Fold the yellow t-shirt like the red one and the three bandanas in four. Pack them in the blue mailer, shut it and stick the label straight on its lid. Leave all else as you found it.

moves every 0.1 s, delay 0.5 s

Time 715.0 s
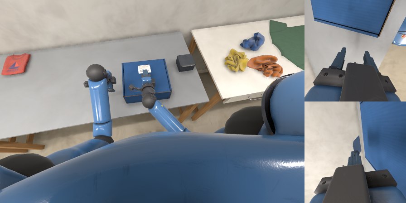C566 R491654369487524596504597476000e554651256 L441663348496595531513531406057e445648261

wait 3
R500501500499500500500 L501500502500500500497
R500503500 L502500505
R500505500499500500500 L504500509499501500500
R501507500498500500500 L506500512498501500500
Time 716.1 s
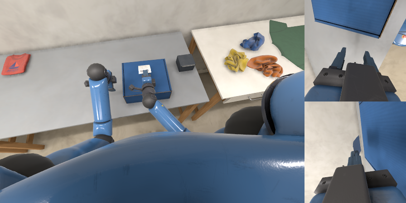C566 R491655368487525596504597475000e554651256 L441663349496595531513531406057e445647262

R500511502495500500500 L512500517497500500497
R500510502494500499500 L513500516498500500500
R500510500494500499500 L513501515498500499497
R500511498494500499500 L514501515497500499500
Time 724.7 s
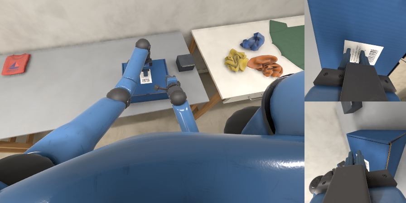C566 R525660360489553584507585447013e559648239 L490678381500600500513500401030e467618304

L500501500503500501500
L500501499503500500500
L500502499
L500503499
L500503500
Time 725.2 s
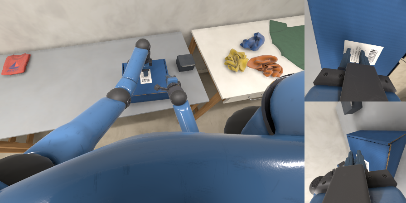C566 R525660360489553584507585447013e559648239 L490678381500600501513501401030e467618304

L500502500
L500503500
hold
L500504500
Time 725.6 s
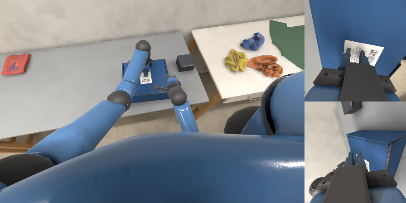C566 R525660360489553584507585447013e559648239 L490678381500600504513504401030e466620302

hold
L500500500
hold
hold
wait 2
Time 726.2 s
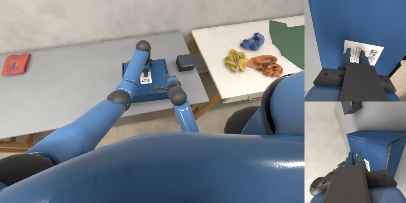C566 R525660361489553584507585447013e559648239 L490678381500600504513504401030e467620303

hold
L500501500
L500503500
L500504500
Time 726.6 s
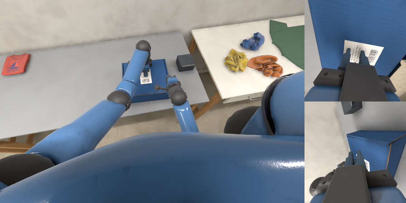C566 R525660360489553584507585447013e559648239 L490678381500600504513504401030e466620302

L500505500
hold
L500506500
hold
L500506500501500500500
hold
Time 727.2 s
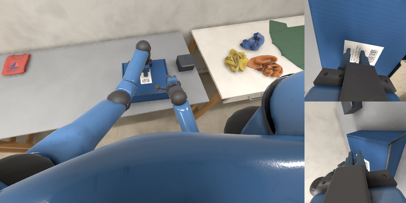C566 R525660361489553584507585447013e559649239 L490678381500600504513504401030e466620303

hold
hold
hold
hold
hold
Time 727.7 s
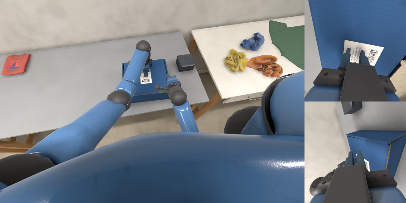C566 R525660361489553584507585447013e559648239 L490678382500600505513505401030e467620303

L500504500
L500502500
L500499497500501500500
L501497494
L501496492500500500500
L501496490
L501498489
L501500490
L501502490
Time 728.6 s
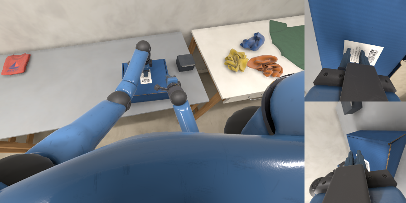C566 R525660360489553584507585447013e559648239 L490678380500600504513504401030e466621301

L502502491
L502504491
L501505493
L500506496
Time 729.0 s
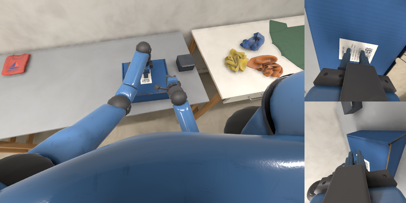C566 R525660361489553584507585447013e559648239 L490677377500600505513505401030e466624298

L500505499
L500506499
hold
hold
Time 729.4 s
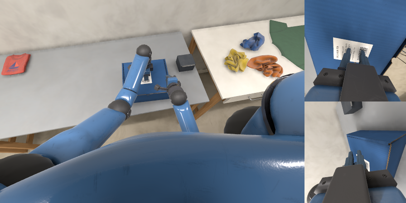C566 R525660360489553584507585447013e559648239 L491678372500600505513505401030e466628294

hold
hold
hold
hold
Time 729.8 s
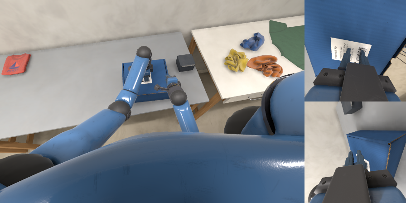C566 R525660361489553584507585447013e559648239 L491679372500600505513505401030e466628294

L500507499
hold
L500506499
hold
hold
L500507499
hold
hold
L500506499
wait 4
L500506499501500501500
L500507499502500501500
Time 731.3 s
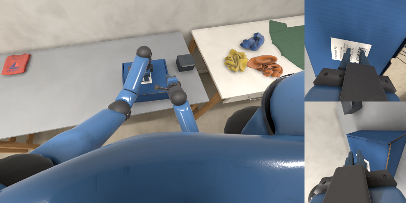C566 R525660361489553584507585447013e559648239 L491679372500600505513505401030e466628294

L500506499503500500500
hold
L500507499502500501500
L500507499502500501500
hold
L500507499
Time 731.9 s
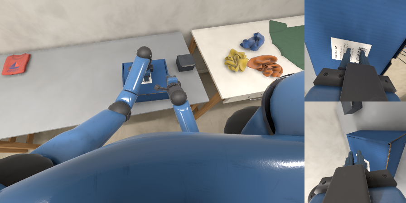C566 R525660361489553584507585447013e559648239 L491678372499600507513507401029e466629294

hold
hold
hold
L500504499499500500500
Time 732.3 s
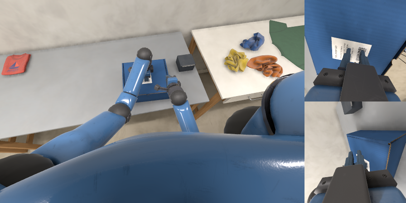C566 R525660361489553584507585447013e560649239 L491678372499600510513510401029e466630292

L500502499498500500500
L499499502497500500500
L499497505497500499500
L498496508
L498496509499500500500
L499498510498500500500
L499499511
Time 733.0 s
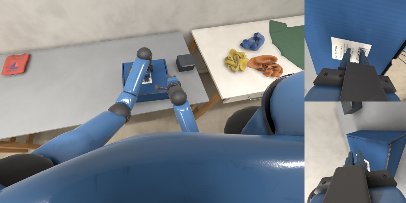C566 R525660360489553584507585447013e559648239 L491678372499600508513508401029e466630292

L499501510499500500500
L499502510499500500500
L499502509498500500500
L498504507
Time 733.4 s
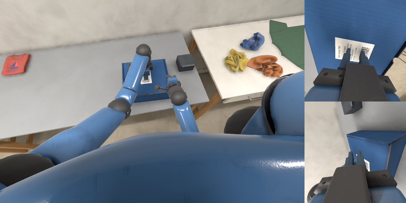C566 R525660360489553584507585447013e559648239 L490677375499600505513505401030e466626296

L499505504499500499500
L500505501
L500506500
hold
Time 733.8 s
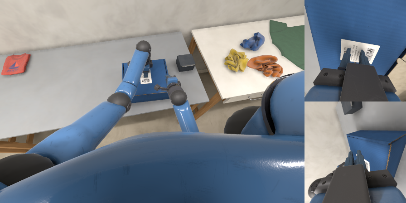C566 R525660360489553584507585447013e559648239 L490677379500600503513503401030e466621301

hold
hold
hold
hold
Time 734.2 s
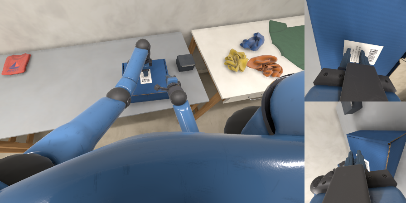C566 R525660361489553584507585447013e559649239 L490678382500600501513501401030e467617305

hold
L500507500
L500507500499500500500
hold
L500506500
hold
L500507500
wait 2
L500506500
hold
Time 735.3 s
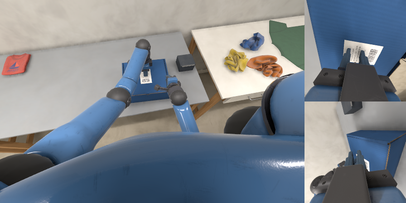C566 R525660361489553584507585447013e559649239 L490678382500600501513501401029e467617305

hold
L500507500
hold
hold
hold
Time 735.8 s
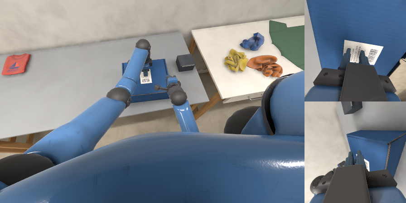C566 R525660361489553584507585447013e559649239 L490678382500600501513501401029e467617305

L500506500
L500505500500500500500
L499505500501500500500
L499504500
L498504499500500500500
L497503498501500500500
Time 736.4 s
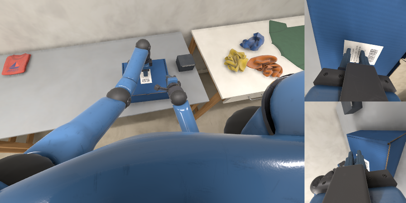C566 R525660361489553584507585448013e559649240 L490678382500600501513501401029e467617305

L495503498
L494504497500500501500
L493504496
L492504495
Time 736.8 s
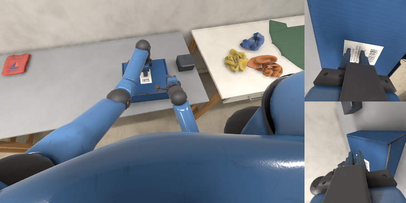C566 R525660361489553584507585447013e559648239 L490678382500600503513503401029e466619304

L492504496500500500500
L493504496
L492504495
L492504495
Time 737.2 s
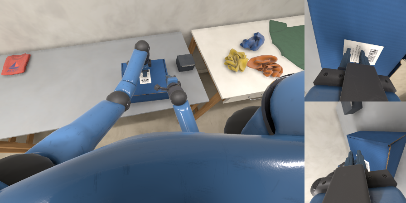C566 R525660360489553584507585447013e559648239 L488678381500600504513504401030e466621302

L493504496
L493503496
L493503496
L493503496
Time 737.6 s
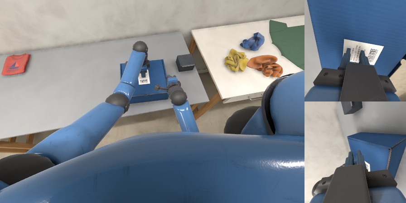C566 R525660361489553584507585447013e559648239 L486678379500600504513504401030e464623301

L494503496
L495503497
L496503497
hold
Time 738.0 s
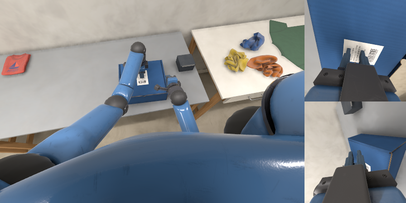C566 R525660360489553584507585447013e559648239 L483678378500600504513504401030e463624299

L497504498
hold
hold
hold
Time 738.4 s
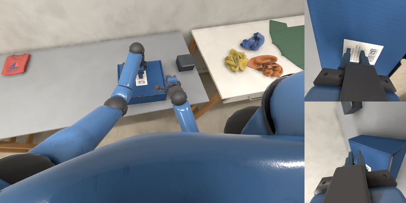C566 R525660360489553584507585447013e559648239 L481678377500600504513504401030e462626298

R500499500500500500540 L498502498
R502499501500500500540 L498499498
R504498501500500500540 L499493499
R506496501500500500540 L499486499501500500500
R509495500500500500535 L496481497504499501500
R510495500 L492480494506497501500
R509495501 L488480490506496501500
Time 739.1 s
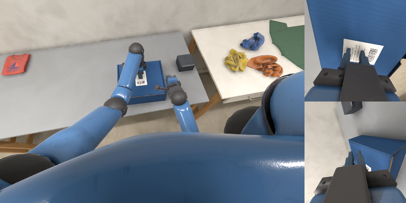C566 R525660360489553584507585447013e559648239 L481678377500600504513504401030e461626297

R508495501 L484481487506497502500
R508496501 L481483485506497502500
R509496500 L480486484506498501500
R509496500 L479489483506499501500
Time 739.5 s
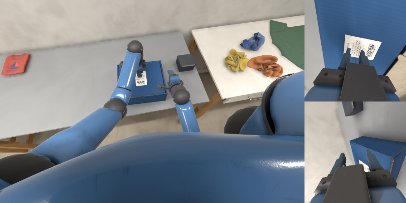C566 R529658361489553584507585447069e558648238 L480672376499600508514508401030e461628296

R508497499 L478491482505500501500
R507498498 L478493482504500501500
R506498498 L478494482504500501500
R507498499 L478495481504500501500
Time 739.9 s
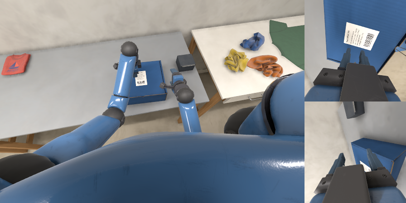C566 R533656361489553584507585447070e557648238 L472664370496598517519518403030e458634288

R507498498 L478495481504500501500
R507498498 L477496481504500501500
R507497498 L478496481503500501500
R507497498 L478497481503500501500
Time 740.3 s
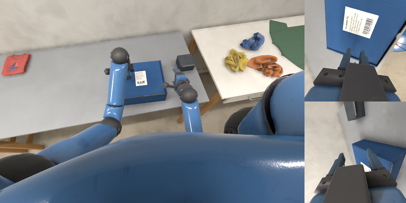C566 R536655361489553584507585447070e556648237 L464660363495597524519525405030e454640279

R507498499 L478498481504500501500
R507498499 L478499480504500501500
R507497499 L478499480504500502500
R507497498 L478499480504499502500
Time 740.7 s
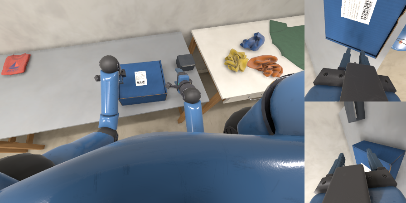C566 R539654360489553584507585447070e555648236 L453658354494595531518532407030e450645269

R508497498 L479498479504499501500
R507498499 L479499479504500501500
R507498499 L479499480504500501500
R506497499 L481499481503500501500
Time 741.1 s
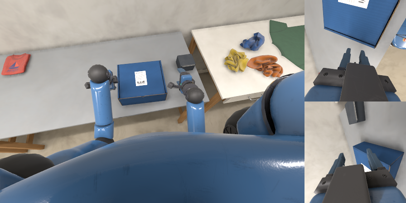C566 R542653360489553584507585447070e553648235 L444657346493593536518537409030e447648259

R506498498 L483499483503500501500
R505499499 L486500486503500501500
R504499499 L489500489
R503499500 L492500492501500500500
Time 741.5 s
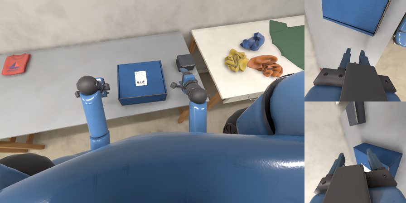C566 R545652359489553584507585447070e552648234 L435656337491590542518543411030e445650248

L495500495501500500500
hold
hold
hold
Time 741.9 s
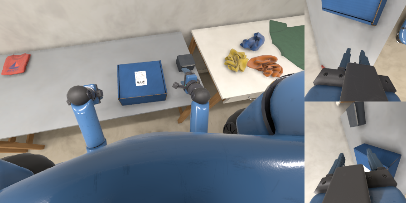C566 R548651359489553584507585447070e551648234 L426656329490588547517548414030e446651238

hold
hold
hold
hold
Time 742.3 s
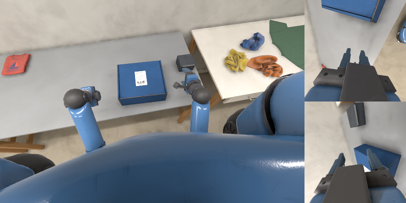C566 R548651358489553584507585447070e551648234 L425656327490587548517549414030e447651236

hold
hold
hold
hold
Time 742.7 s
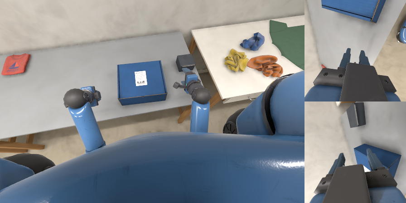C566 R548651358489553584507585447070e551648234 L425656327490587548517549414030e446651236

hold
hold
hold
hold
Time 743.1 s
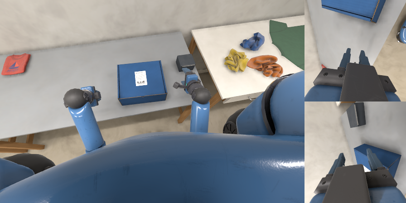C566 R548651358489553584507585447070e551648234 L425656327490587548517549414030e447651236

done
